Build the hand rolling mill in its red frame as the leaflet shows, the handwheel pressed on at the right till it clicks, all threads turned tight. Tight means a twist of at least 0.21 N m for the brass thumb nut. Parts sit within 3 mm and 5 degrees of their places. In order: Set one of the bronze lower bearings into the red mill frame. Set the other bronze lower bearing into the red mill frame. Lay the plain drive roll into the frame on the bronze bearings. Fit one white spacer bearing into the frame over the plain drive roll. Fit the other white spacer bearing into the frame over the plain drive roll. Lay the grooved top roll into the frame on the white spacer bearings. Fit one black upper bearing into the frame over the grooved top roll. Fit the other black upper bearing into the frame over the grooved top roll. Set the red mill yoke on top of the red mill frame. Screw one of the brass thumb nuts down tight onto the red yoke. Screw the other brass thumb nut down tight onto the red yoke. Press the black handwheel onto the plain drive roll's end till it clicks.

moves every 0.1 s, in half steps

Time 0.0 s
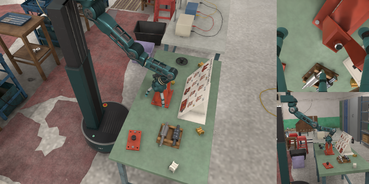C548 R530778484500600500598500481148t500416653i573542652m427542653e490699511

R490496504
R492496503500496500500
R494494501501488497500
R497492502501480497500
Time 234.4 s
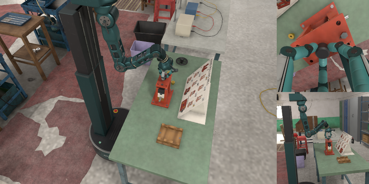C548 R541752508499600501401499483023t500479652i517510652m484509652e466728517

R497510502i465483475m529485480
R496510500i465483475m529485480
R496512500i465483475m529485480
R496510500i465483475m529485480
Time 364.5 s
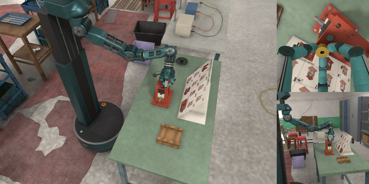C548 R544757493500600500531500595024t500478651i517510651m483510651e483711524

Rt500499500i501500500m499500500
R491498501500488500500t500499500i501501500m499501500
R494498501500444500500t500499500
R497498502500408500500
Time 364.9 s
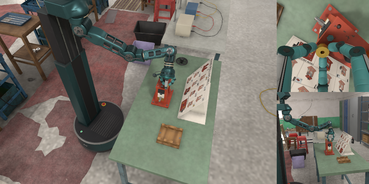C548 R544757492500600500514500599028t500477651i519511651m481511652e482712524

R497498502500388500500
R496500500500382500500
R496502500499394498500t500498501i501501501m502499501
R494504499499422498500i502501501
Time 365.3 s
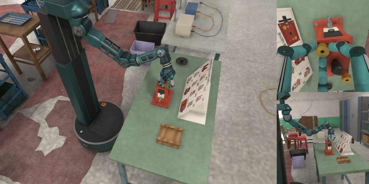C548 R544757493500600500439500579028t500476652i519511652m482510652e473724523

R496502500499454498500m500500501
R497502499500480500500t500505498i494496497m506497497
Rt500512495i485491493m514492492
Rt500517493i479488489m520489488
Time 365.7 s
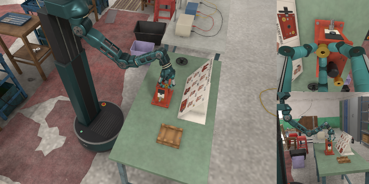C548 R544757492500600500428500569025t500478651i518511651m483510652e471726522

hold
Rt500517491i476486485m524486484
Rt500522488i471483480m529483479
R496498500500510500500t500523487i470483478m530483477
R496498500500534500500i469483478
